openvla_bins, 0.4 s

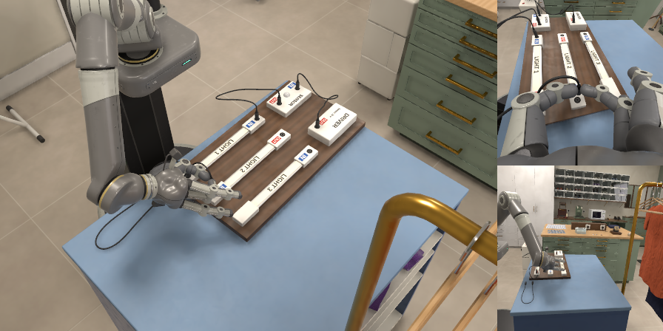R -96 38 1292, 75 -6 66, 54 62 -56, 3, tips 0 -16 159, 30 92 177, 0 10 162, -30 93 177. Base. Camera 1988, -3 -63 -77

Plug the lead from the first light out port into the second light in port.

127 138 140 130 131 125 0 128 128 128 128 129 127 128 128 128 128 129 127 128 128 128
